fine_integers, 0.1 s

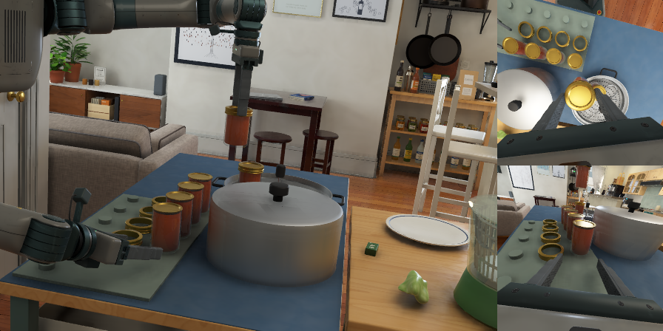R 616 1 42, -5 94 -35, 100 5 0, 86. L 557 417 295, 0 -1 -100, -70 71 -1, 73. Base. Camera 1390 -833 535, -51 82 -25, 83 55 10
61638,102,4152,-14228,-14922,-9901,8556,55728,41685,29477,11964,-29019,175,7254,0,0,0

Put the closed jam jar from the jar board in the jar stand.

61640,72,4153,-14220,-14916,-9908,8556,54009,49830,28439,15892,-27082,-6,6294,13,-5,-3
